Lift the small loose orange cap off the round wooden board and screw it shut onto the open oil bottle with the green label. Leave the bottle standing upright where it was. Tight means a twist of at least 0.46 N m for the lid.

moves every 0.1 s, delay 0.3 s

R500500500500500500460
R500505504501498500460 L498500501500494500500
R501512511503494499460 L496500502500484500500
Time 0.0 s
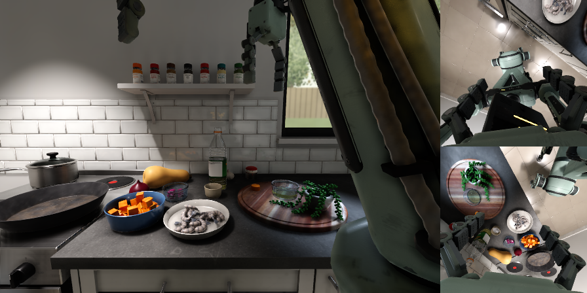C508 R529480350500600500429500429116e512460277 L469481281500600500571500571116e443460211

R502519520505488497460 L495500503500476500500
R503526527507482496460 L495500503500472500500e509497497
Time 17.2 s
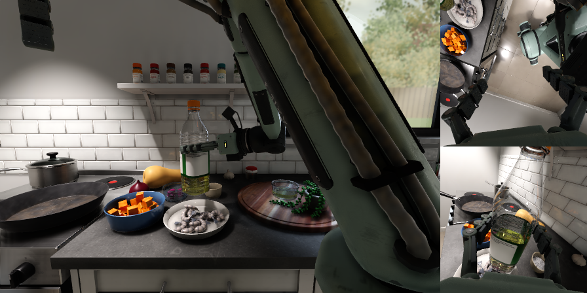C508 R482520374414518547548500588079e502464281 L462481285500600500559500420116e448459211

R483500451500475500500e510495498
R481499451500475500500e509495496
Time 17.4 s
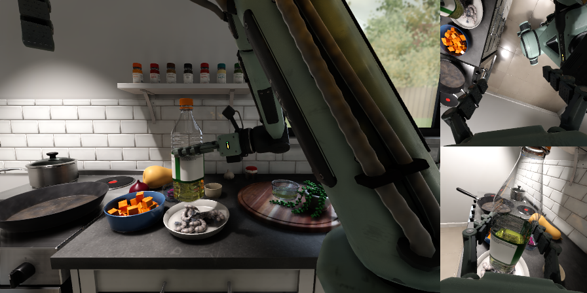C508 R479520364407518531531500595079e504463280 L462481285500600500559500420116e448459211

R480499451500476501500e501499495
R478502451500477501500e494502494
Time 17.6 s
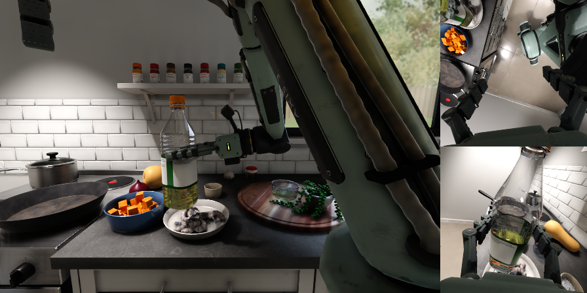C508 R476520356403518517518500598079e505463280 L462481285500600500559500420116e448459211

R476506453500478500500e493502495 L499500501500500500460
R477514456500479500500e502499501 L497505508500499500460
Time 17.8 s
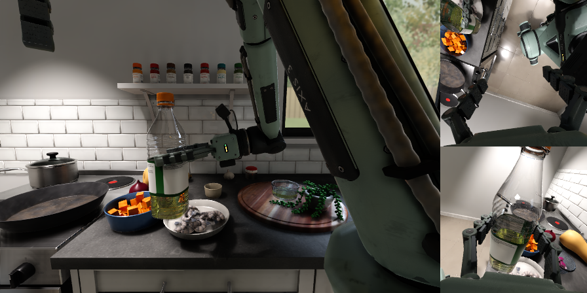C508 R471520342402518494494500600079e507462279 L462481285500600500559500420116e448459211

R480522459500481500500e500501507 L495510517500499500460
R484528466499485501500e490507511 L492515526500498500500
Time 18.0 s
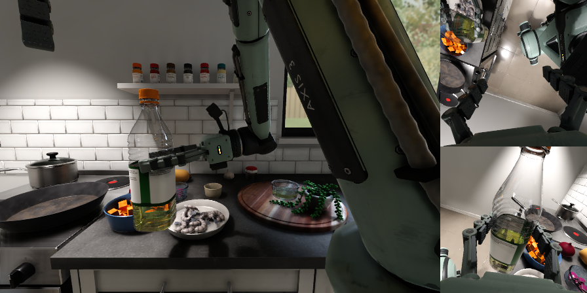C508 R466520331404517478477500597079e506462277 L462481285500600500559500420116e448459211

R487530474500488500500e479513512 L489519532500497500500
R491526481500491500500e473515509 L488520534500496500460
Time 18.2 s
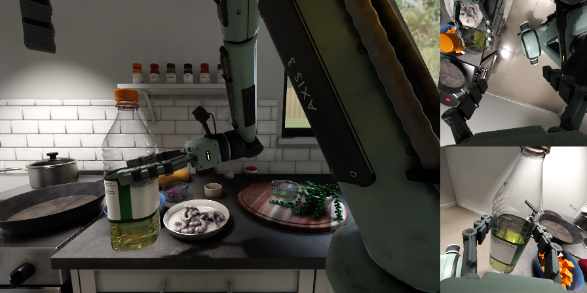C508 R462522324408518466465500594079e506462277 L462481286500600500560500420116e448459212

R495520487500494500500e475515506 L489519532501496500460
R498511493500497500500e485510503 L493516524501498500471
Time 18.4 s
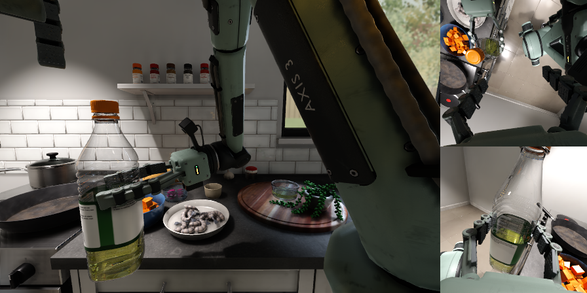C508 R457529313414517452451500587079e504463279 L460485292500600500561500421112e448460216

L495513515501499500500
L498507507
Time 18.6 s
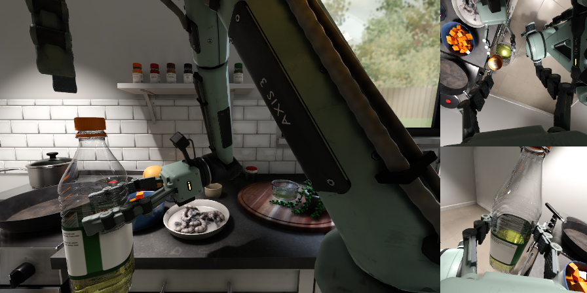C508 R455536309418517446445499584079e498466281 L457489300500600499563499423087e448463223

hold
L500500500
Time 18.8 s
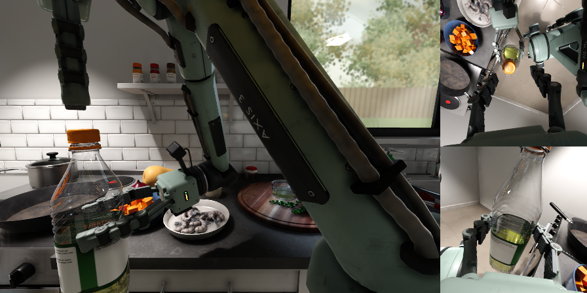C508 R455539307419517444443500582079e494468281 L455493305501600499565499424070e447466228

L500500500
R500499500499500500500
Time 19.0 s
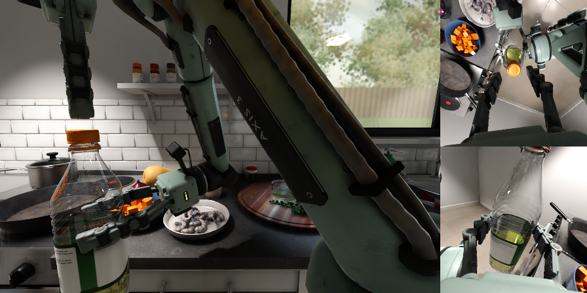C508 R454539307419518444443500582079e494469281 L455495307501600500565500424058e447466229

hold
hold
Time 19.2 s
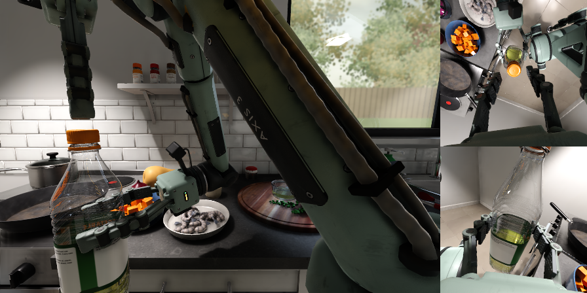C508 R454539307419518444443499582079e494469281 L455495307500600500565500424058e447466229

L500507500
L500515499
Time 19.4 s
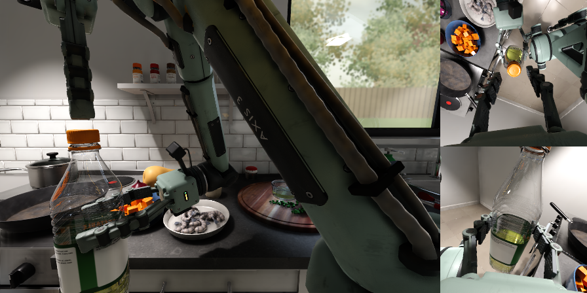C508 R454538307419517444443500582079e494469281 L454495307500600500565500424058e447466229

L499516499
L500512499500500500460
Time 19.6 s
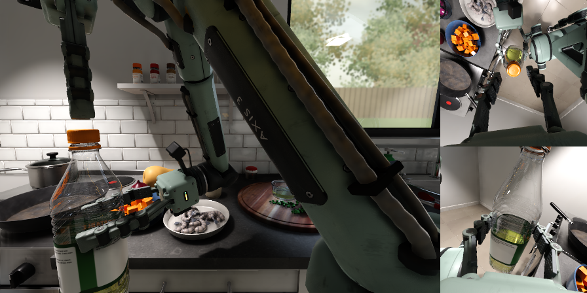C508 R454538307419517444443500582079e494469281 L455495307500600500565500424058e447466229

L500507500500500500460
L500501500500500500460
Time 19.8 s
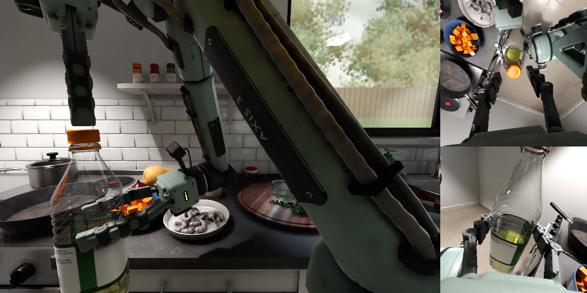C508 R454538307419517444443500582079e494469281 L455499307500600500565500424058e445466227

hold
hold
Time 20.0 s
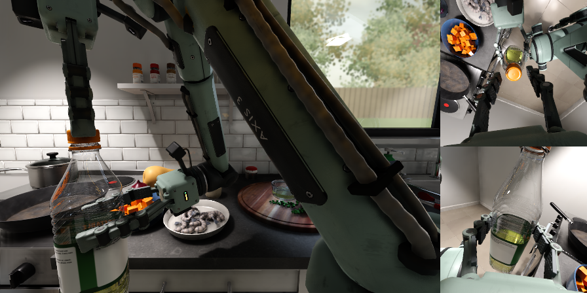C508 R454538307419517444443500582079e494469281 L454501307500600500565500424058e444465226

L500500500500500500460
L500500500500500500460
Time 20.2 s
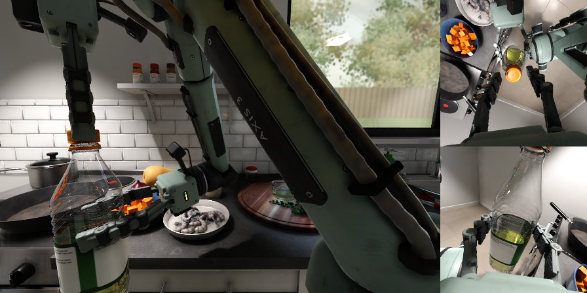C508 R454538307419517444443500582079e494469281 L454502307500600500565500424058e444465226

hold
hold
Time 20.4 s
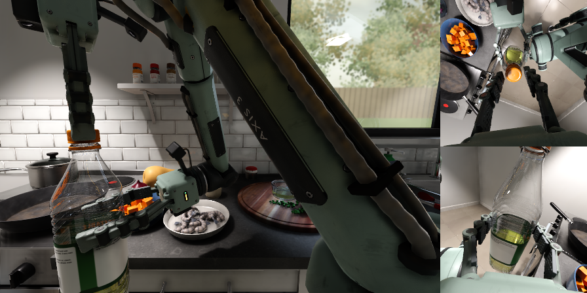C508 R454538307419517444443500582079e494469281 L454502307500600500565500424040e444465226

hold
L500501500500502501500
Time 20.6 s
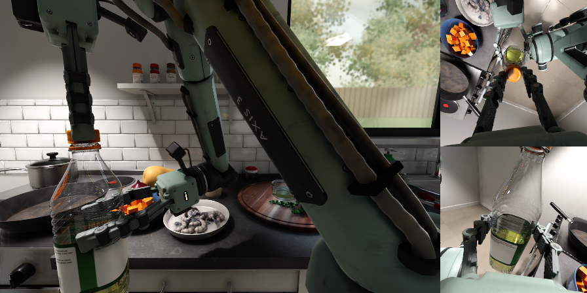C508 R454538307419517444443500582079e494469281 L454502307501600500565500424035e444465226

L500501500500511501500
L500501500500523500500
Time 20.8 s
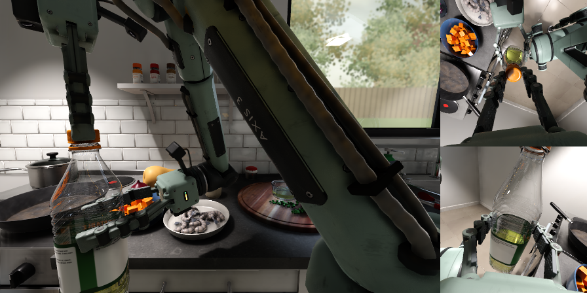C508 R454538307419517444443500582079e494469281 L454502307501600500565500424035e444465226

L500501500500536500500
L500501499500546500500
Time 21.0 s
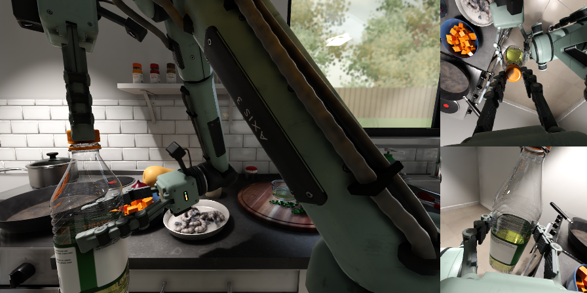C508 R454539307419517444443500582079e494469281 L454502307500600500564500423035e444465226

L500501499500551500500
R500499500 L500501500500553500500
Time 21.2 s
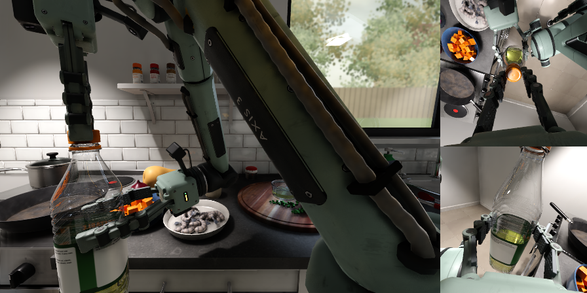C508 R454539307419517444443500582079e494469282 L454502307500600500550500414035e442466227

L500501500500554500500e489508506
L500501500500555500500
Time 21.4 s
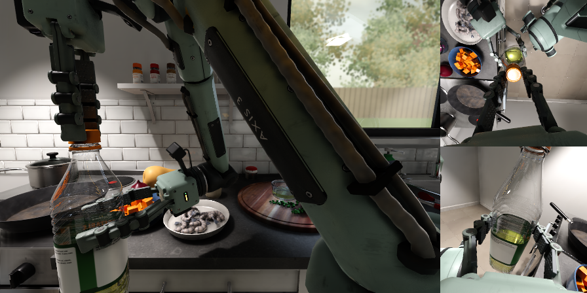C508 R454539307419517444443500582079e494469282 L454502307500600500518500402035e439468228

L500501499500555501500
L500501499500554501500
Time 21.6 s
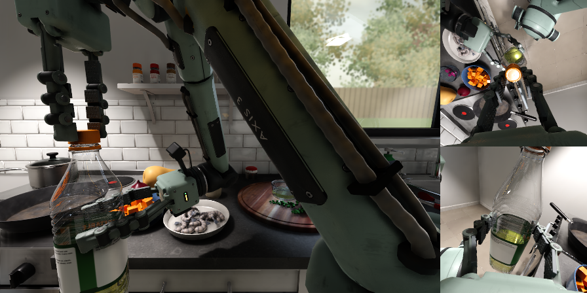C508 R454539307419517444443500582079e494469282 L454502307500600500477500403035e436469229

L499501499500554500500
L499501499500554500500e492507506
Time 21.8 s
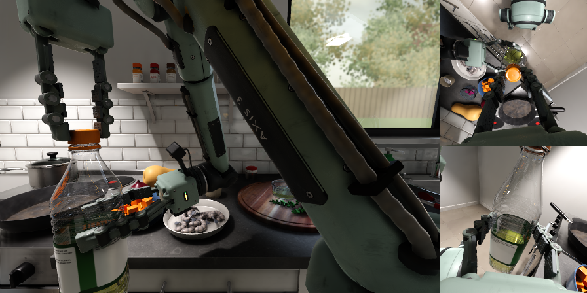C508 R454538307419517444443500582079e494469281 L454502307500600500439500421035e434471230

L499500500500554501500e498503503
L500500500500554501500e499502502
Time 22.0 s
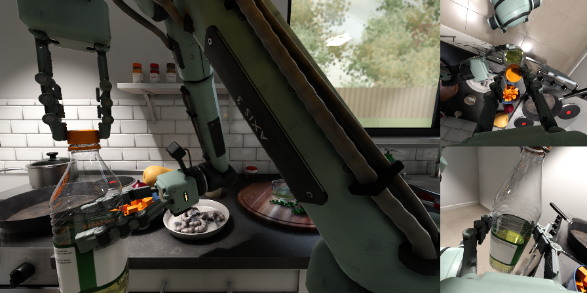C508 R454538307419517444443499582079e494469281 L455502307500600500412500452035e431473232

L500501500500554501500e501499500
L500501499500554501500e500499499
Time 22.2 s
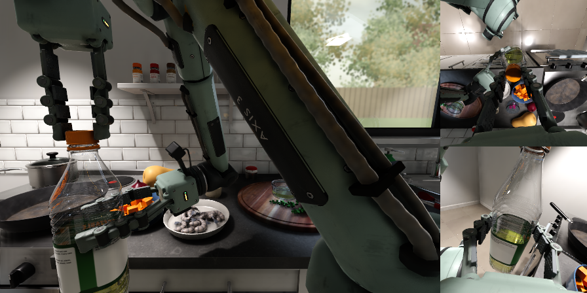C508 R454538307419518444443500582079e494469281 L454502307501600500400501492035e429475233

L500500499500554501500e500500499
L500500500501554501500e499501500
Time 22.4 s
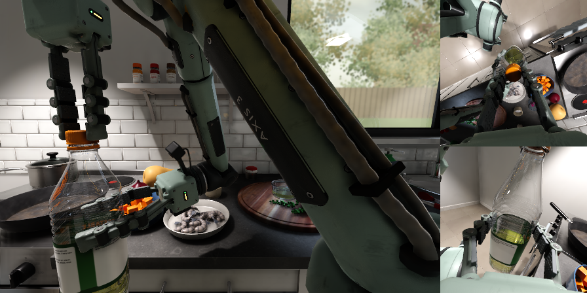C508 R454538307419518444443500582079e494469281 L454502307501600500406501533035e429476234

L499500500500554501500e499501500
L499500500500554501500e501499499
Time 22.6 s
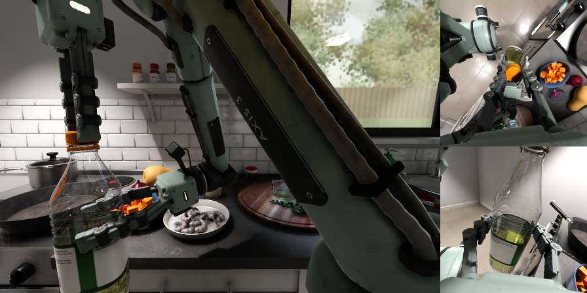C508 R454539307419518444443500582079e494469281 L455502307501600500427501569035e429476234

L499501500501554501500e500500499
L500501500501553501500e501499499
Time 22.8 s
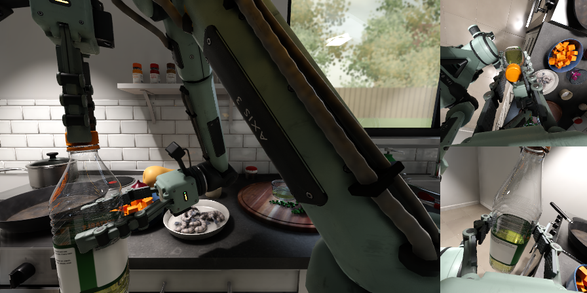C508 R454538307419518444443500582079e494469281 L455502307501600500461500592035e428476234

L500500500500548501500
R501499500500499501500 L500500500500542501500e500499500
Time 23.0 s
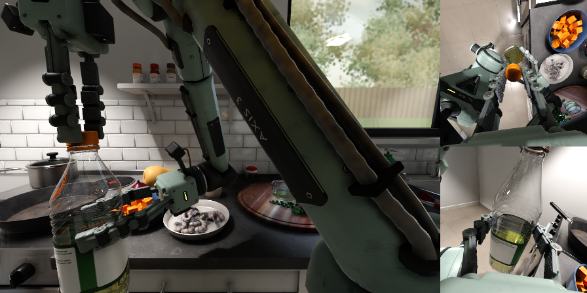C508 R454539307419518444443500582079e494469281 L454502307501600500502500600035e429476234

L499501500500536500500e502497497
L500500500500531500500
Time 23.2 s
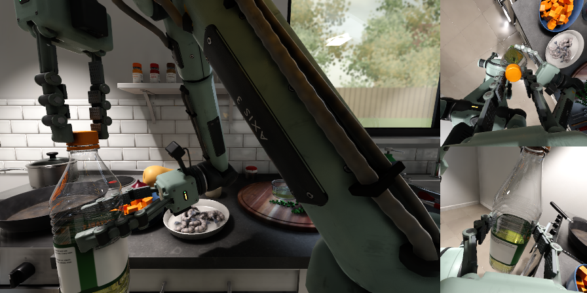C508 R454538307419518444443500582079e494468281 L454502307501600500533500595035e429476234

L500499500500527501500
L501500500500524500500
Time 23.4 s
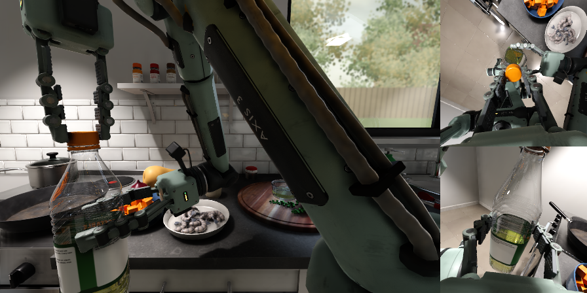C508 R454539307418517445444501583079e494469281 L454503307500600500568500574035e428476234

L501500499500520500500
R500499499500496500500 L500500499500515500500
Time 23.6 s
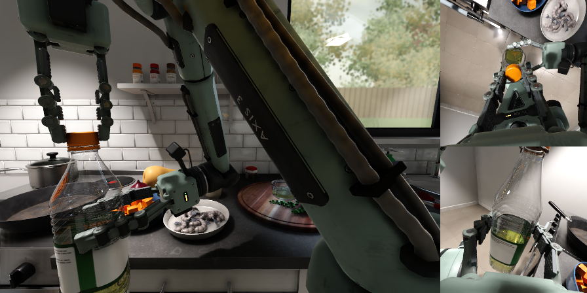C508 R454539308418517446445501583079e494468281 L454503307501600500579500561035e428476234

R500499499500496500500 L500500499500509500500
hold
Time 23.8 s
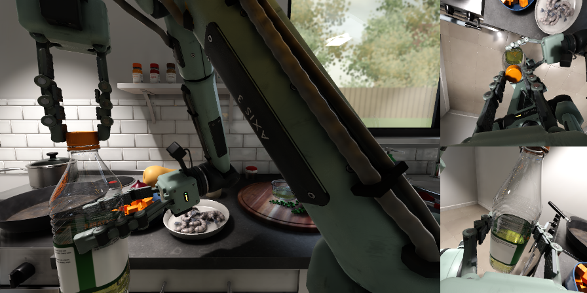C508 R454539307418517446445500584079e494468281 L454503307500600500590500544036e428477235

R500499500500496501500
hold
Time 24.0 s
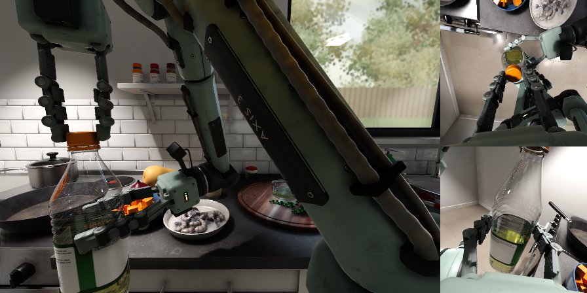C508 R454539307418517445444500583079e494468281 L454503307500600500594500535036e427477235

R501499499500497500500 L500500500
R501499499
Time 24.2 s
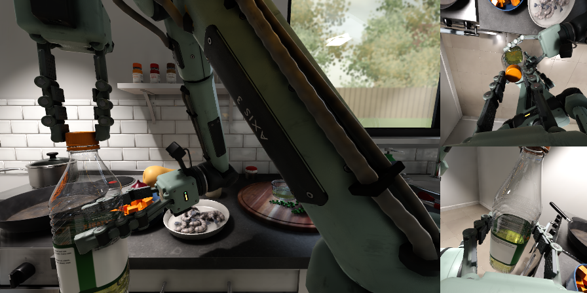C508 R454538307419517444443500582079e494469281 L454502307500600500595500533035e427477235

L500500500500503500500
L500500500500507500500
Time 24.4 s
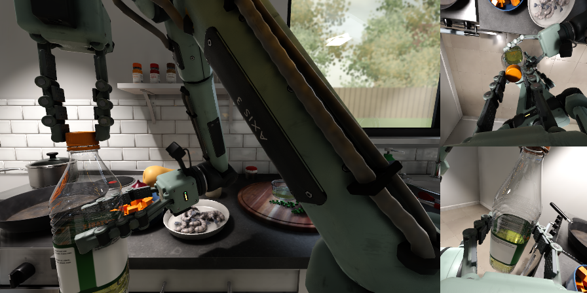C508 R454538307419517444443500582079e494469282 L454502307500600500595500533035e427477235

L500500500500511500500
L500500500500513500500
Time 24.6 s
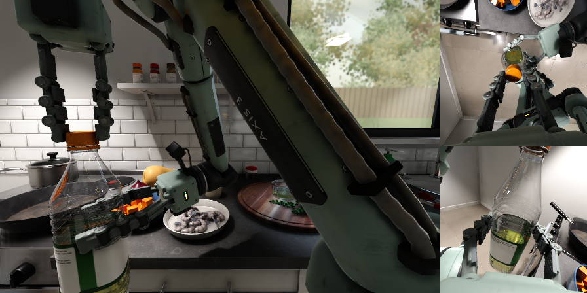C508 R454538307419517443443500582079e494469281 L454502307500600500595500533035e427478235

L500500499500512500500
L501500499500509500500
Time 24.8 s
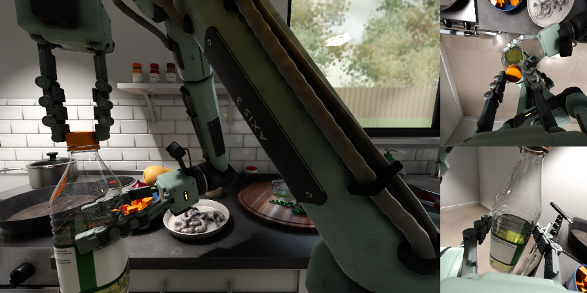C508 R454538307419517444443500582079e494469281 L454502307500600500595500530035e427478235

hold
R500499500499495500500
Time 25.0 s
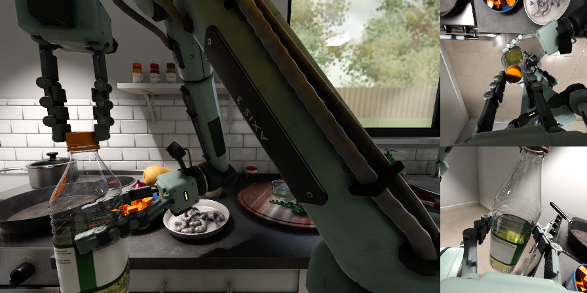C508 R454538307419518444443500582079e494468281 L454502308500600500597500523035e427478236

hold
hold
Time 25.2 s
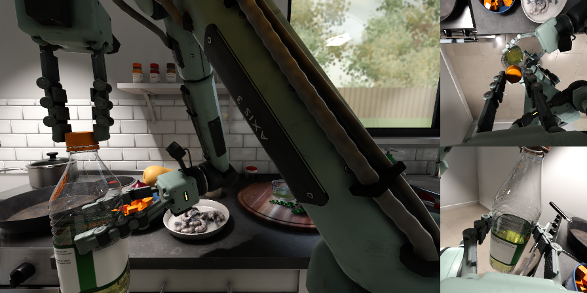C508 R454539307419518445444500583079e494468281 L454503307501600500598499519035e426478236

L500500499500504500523
hold
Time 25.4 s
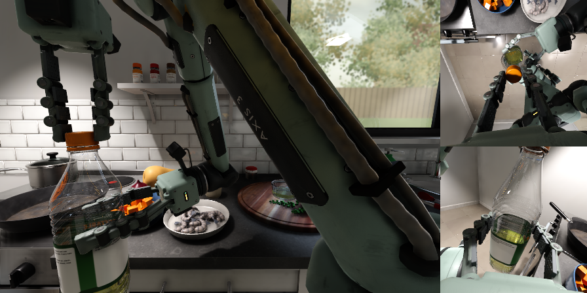C508 R454538307419518444443500582079e494469281 L454502307500600500598500519035e426478236

hold
hold
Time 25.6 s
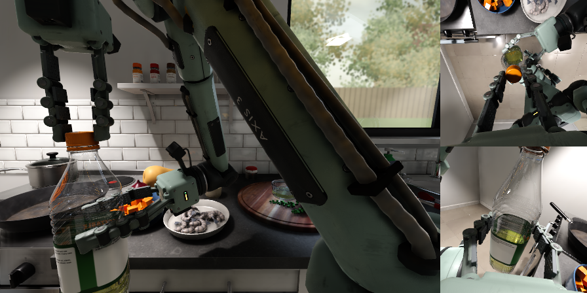C508 R454538307419517444443500582079e494469281 L454502307500600500598500519035e426478236

L500500500
R501499500500501501500
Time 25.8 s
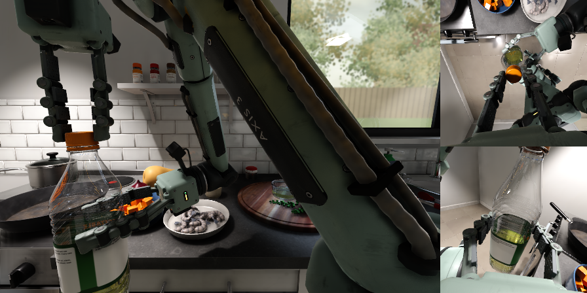C508 R454538307419518444443500582079e494469281 L454502307500600500598500519035e426478236

R501499499500502501500 L500498499
R500499500500502500500 L500487498e510493498
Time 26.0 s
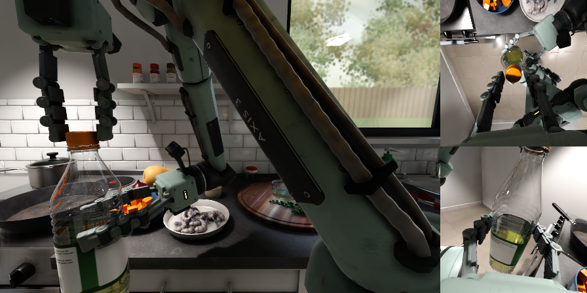C508 R454538307421517441440501580079e494469282 L454503307500600500599500517050e426479236

R500498501 L499478494e518484492
R503491504501503500500e511492496 L496479480e505483480
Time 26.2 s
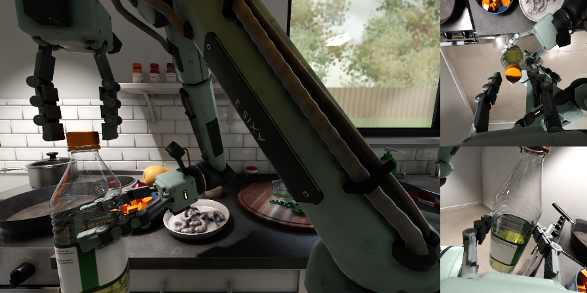C508 R454538307421517441440500580079e494469283 L454503307500600500599500516058e426479236

R505482509501506500500e521486494 L493486466e487487470
R507475515500509500500e522486490 L491492459
